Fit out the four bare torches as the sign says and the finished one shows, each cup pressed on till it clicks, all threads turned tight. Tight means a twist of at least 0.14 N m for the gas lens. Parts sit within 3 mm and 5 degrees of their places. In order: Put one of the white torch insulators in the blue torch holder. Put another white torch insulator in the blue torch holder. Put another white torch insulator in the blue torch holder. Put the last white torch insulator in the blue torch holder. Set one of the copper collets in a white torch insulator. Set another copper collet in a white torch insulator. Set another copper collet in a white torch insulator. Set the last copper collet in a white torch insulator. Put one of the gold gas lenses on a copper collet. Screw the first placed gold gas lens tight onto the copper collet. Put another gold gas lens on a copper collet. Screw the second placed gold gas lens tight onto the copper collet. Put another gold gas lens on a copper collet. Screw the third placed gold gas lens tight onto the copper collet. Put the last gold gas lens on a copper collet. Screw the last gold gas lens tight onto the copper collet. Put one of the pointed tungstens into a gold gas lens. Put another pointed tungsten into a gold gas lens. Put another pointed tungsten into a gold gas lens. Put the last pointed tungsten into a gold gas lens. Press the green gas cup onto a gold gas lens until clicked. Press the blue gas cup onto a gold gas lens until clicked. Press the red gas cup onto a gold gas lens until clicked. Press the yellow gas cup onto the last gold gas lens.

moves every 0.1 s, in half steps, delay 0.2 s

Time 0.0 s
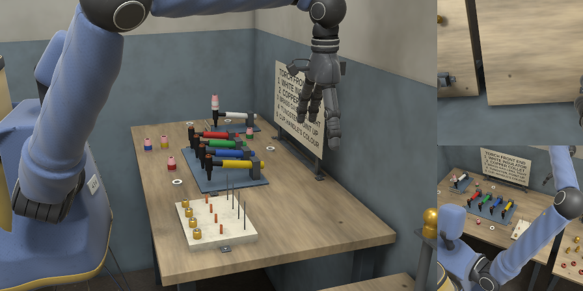C522 R558584488500600500486500599152t500408677i515590678m485590678e457506440

R498498502
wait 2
Re507498493
Re509494487
Re511492485
Re512492483
Re512488481
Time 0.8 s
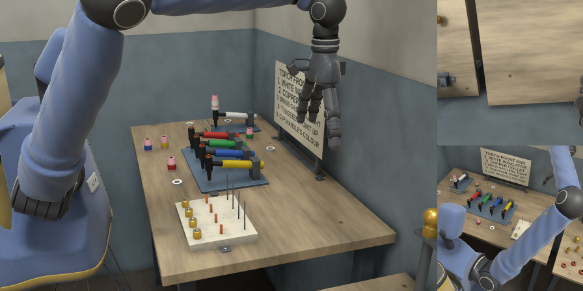C522 R558584487500600500486500599152t500408677i515590678m485590678e458505439

Re514486479
R496500502e514486477
Re514486477
Re516484477
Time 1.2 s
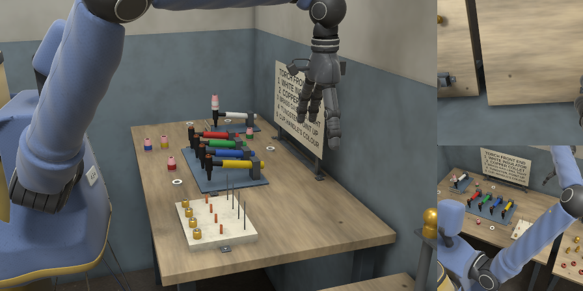C522 R558584488500600500486500599152t500408677i515590678m485590678e459502436

Re516482477
Re516482477
Re518482479
Re518482479
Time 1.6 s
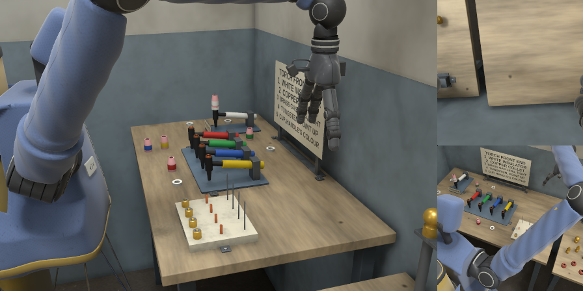C522 R558584488500600500486500599152t500408677i515590678m485590678e462497430

Re518482479
Re518482479
Re518480481
Re518480481
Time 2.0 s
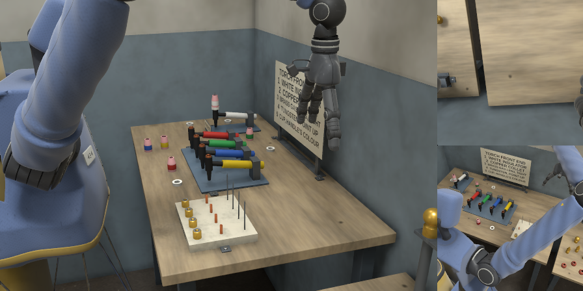C522 R558584488500600500486500599152t500408677i515590678m485590678e464493428

Re518480481
Re517480483
Re517480483
Re517480485
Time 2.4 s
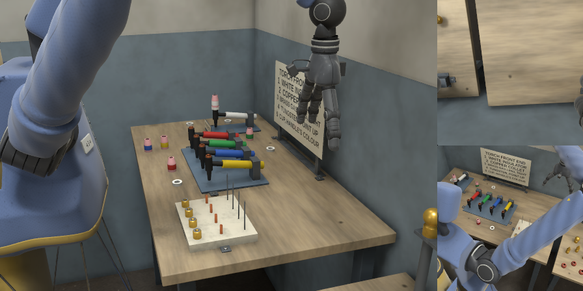C522 R558584488500600500486500599152t500408677i515590678m485590678e467486423

R498496502e517480485
Re515482487
Re515486489
R498496502e513490491
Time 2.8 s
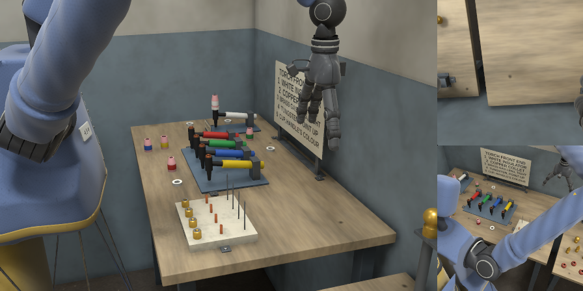C522 R558584488500600500486500599152t500408677i515590678m485590678e470481421

Re511492493
hold
Re506498495
R496494502
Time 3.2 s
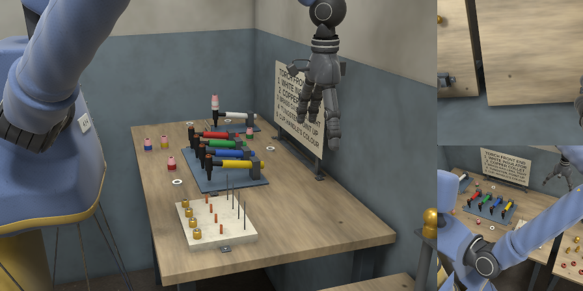C522 R558584488500600500486500599152t500408677i515590678m485590678e471479420

R496494502
hold
hold
hold
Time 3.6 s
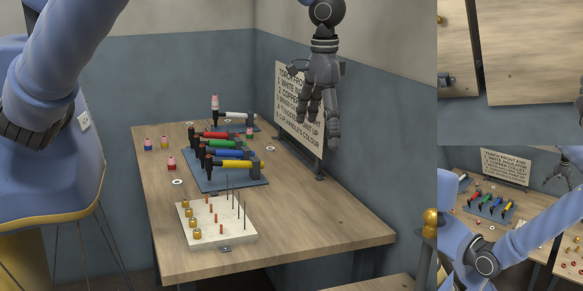C522 R558584488500600500486500599152t500408677i515590678m485590678e472478419

R498496502
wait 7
R497510516t500503500i500497500m500497500
R493524532t500512500i500489500m500489500
R491536559500498498500i500488500m500488500e543528512
R489540583500496498500t500510499i500489499m500489499e557538519
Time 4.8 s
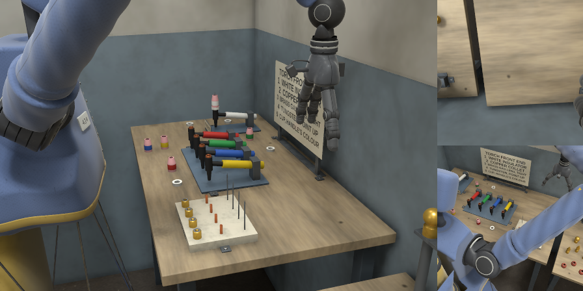C522 R558586490500600500486500599152t500410677i515588678m485588678e472478420

R488540597t500508499i500490499m500490499
R487538603500498498500t500507500i500489500m500489500
R485532605500496498500t500506500i500488500m500488500
R485532605502496498500t500506500i500488500m500488500e543512562
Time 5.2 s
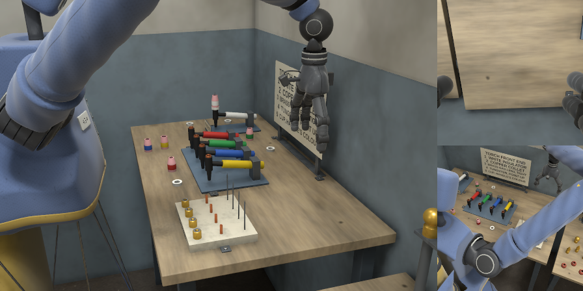C522 R556596510501600500484501599124t500425677i515571678m485571678e485484428

R485532605502498498500t500507500i500488500m500488500e541512566
R485532605502498498500t500508500i500488500m500488500e542516568
R487532605502496498500t500508500i500488500m500488500e542518572
R487532605t500509500i500488498m500488498e540518576
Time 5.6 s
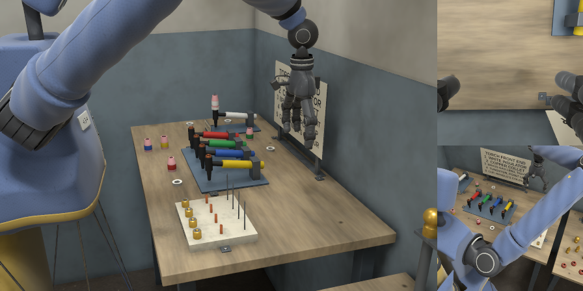C522 R554602529502600499482501598105t500432677i515559678m485559678e491485440

R487532607502498498500t500509500i500488493m500488493e538520577
R487530607502496496500t500510500i500488487m500488487
R485532605t500510500i500487484m500487484
R485530605500498498500t500510498i500490488m500490488e531524587
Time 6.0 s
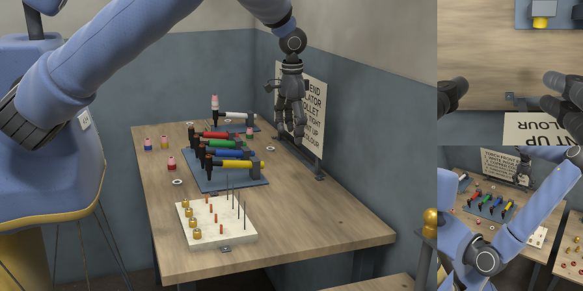C522 R552611555503600500480501598075t500443677i515541672m485541672e501489461

R487532605500498498500t500512491i500496494m500497494e526524591
R487532607502496498500t500512486i500498498m500498498e522526590
R487534605502496498500t500512484i500499500m500499500e520530590
R487536603t500511492i500498500m500498500e518534592
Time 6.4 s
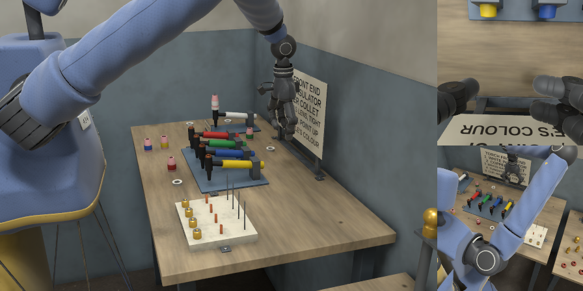C522 R549618578504600500478501597052t500458669i515532660m485533660e507494481

R485538603500498498500t500510500i500491497m500491497e516536592
R485538601500496498500t500497503i500499500m500499500e512538591
R488542597t500498497i500501500e511540587
R488544587502498498500t500499496e509542579
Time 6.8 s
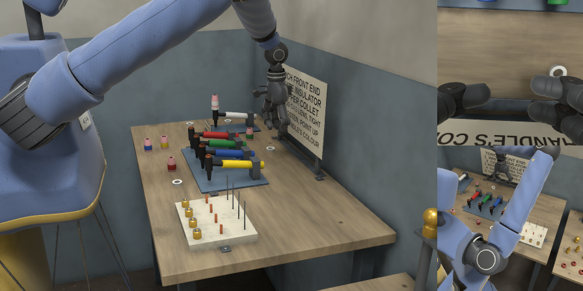C522 R547627600504600500476501597036t500469663i515527659m485527659e510500502

R491540561m500502501
R495532536
R497516514
hold
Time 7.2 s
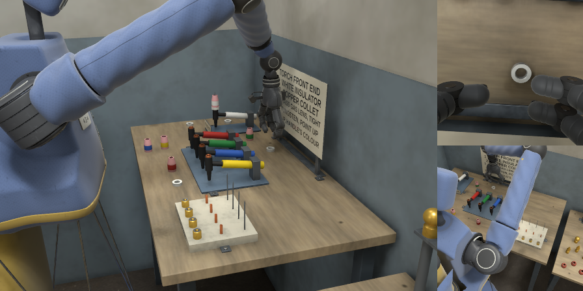C522 R546636613505600500475501597040t500468659i515530660m485530660e511507515

hold
R498498500
hold
hold
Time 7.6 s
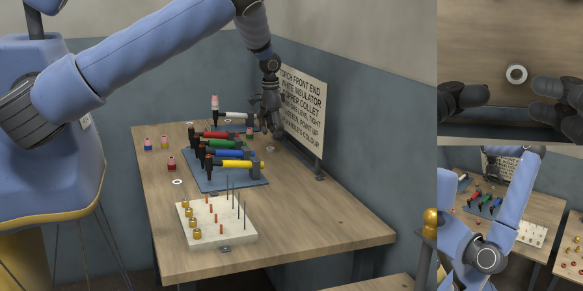C522 R546636614505600501475501597040t500468659i515530660m485530660e512508515

hold
R498496502
hold
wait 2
R496514506
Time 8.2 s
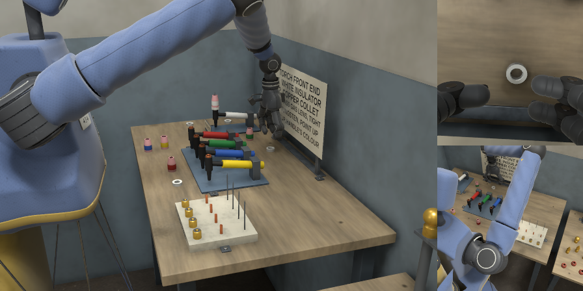C522 R546636614505600501475501597040t500468659i515530660m485530660e512508515

R493532511
R493548513
R497552512500500498500e510534521
R496544506
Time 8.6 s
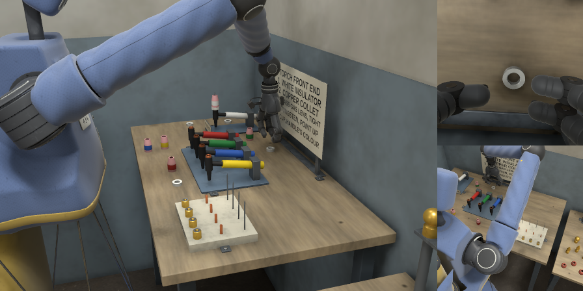C522 R545641615505600501475501597040t500468659i515530660m485530660e513510517

R496528504
hold
R498502500
hold
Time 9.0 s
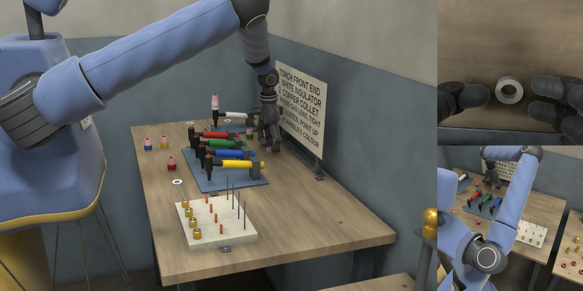C522 R545650616505600501475501597040t500468659i515530660m485530660e514516519

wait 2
R498500502
R498502502
R498504502
R498504502
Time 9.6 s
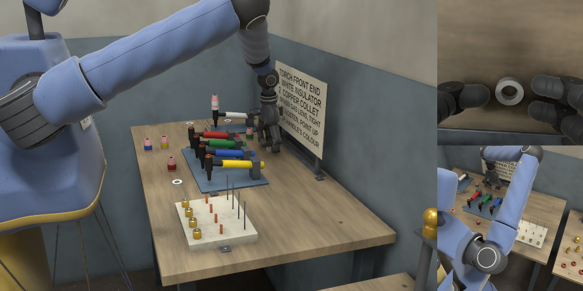C522 R545650616505600501475501597040t500468659i515530660m485530660e515516519

R498504502
R498504500
R498504500
R498498502i500501501
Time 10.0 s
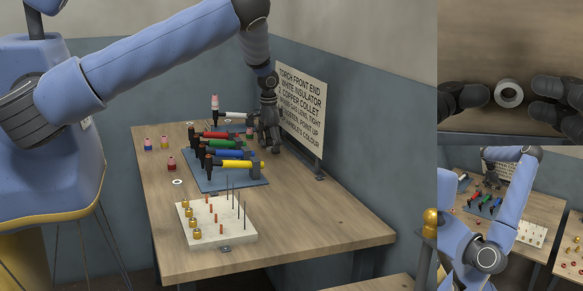C522 R545651616505600501475501597040t500468659i515530659m485530660e515517519

hold
hold
R498498500i500501502
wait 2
Rt500505500i500495501m500495500
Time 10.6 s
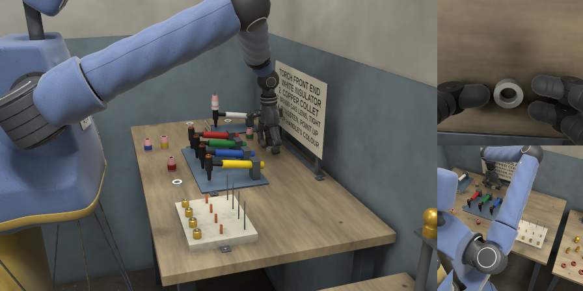C522 R545651616505600501475500597040t500468659i515531660m485530660e515517519

Ri500495500
Rt500505500i500495500m500495500
Rt500503500i500495500m500495500
Rt500502500i500495500m500495500
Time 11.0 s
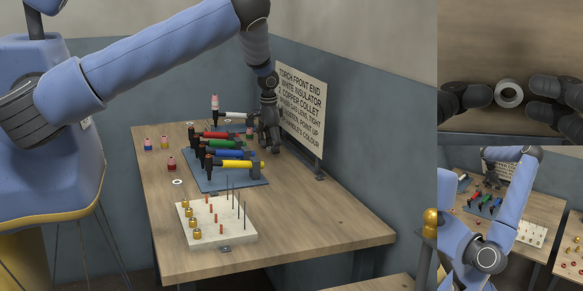C522 R545651616505600501475500597032t500472659i515527660m485526660e515517519

Rt500502500i500495500m500495500
Rt500503500i500495500m500495500
Rt500504500i500495500m500495500
Rt500499500i500495500m500499500
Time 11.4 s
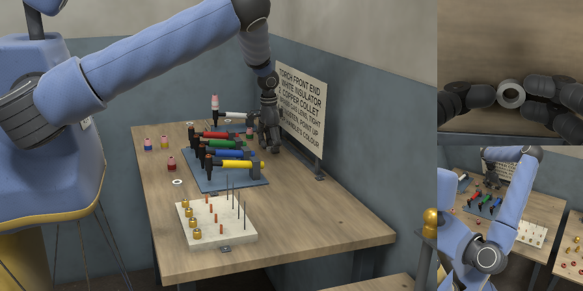C522 R545651616505600501475501597025t500474659i515522660m485521660e515517519

Rt500500499i500500501m500499499
Rt500502498i500499499m500498498
Rt500505497i500498498m500496498
Rt500505498m500497499
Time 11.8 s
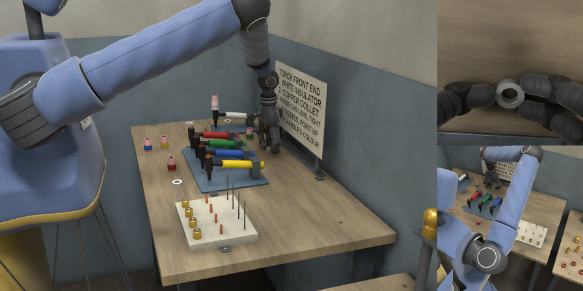C522 R545651616505600501475501597023t500474659i515519660m485520660e515517519

Rt500505499i500497499m500496499
hold
hold
hold
